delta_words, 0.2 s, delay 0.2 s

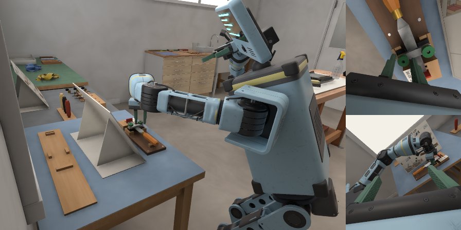R 191 149 1086, -80 37 -47, -35 34 87, 110. L -138 497 1064, 1 100 0, -100 1 2, 34. Base. Camera 567, 3 39 92, 100 -7 0

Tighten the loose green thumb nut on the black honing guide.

L right 0 cw 1 close 34 B500500500
